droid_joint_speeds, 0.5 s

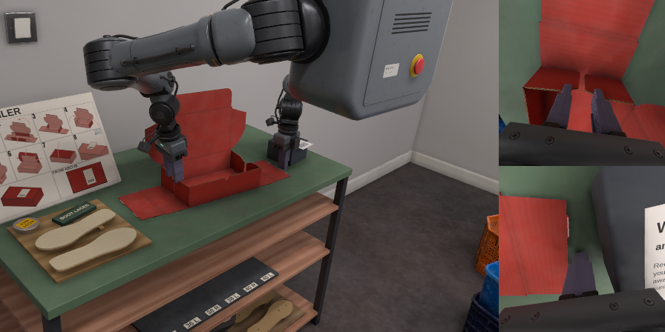R joints 69 46 -111 89 -54 -14 -57, 429 -296 12, 0 0 -100, 14 -99 0, 0. L joints 69 32 -98 87 -61 -10 47, 470 130 74, -1 -18 -98, 100 -7 1, 31. Torso joints 460. Base. Camera -555 872 707, 63 -65 -42, -68 -73 9

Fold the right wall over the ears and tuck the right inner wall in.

[-0.01, -0.06, 0.02, 0.01, -0.02, -0.03, 0.06, 1.00, 0.00, 0.00, 0.00, 0.00, 0.00, 0.00, 0.00, 0.65, 0.000, 0.000, 0.000, 0.000]
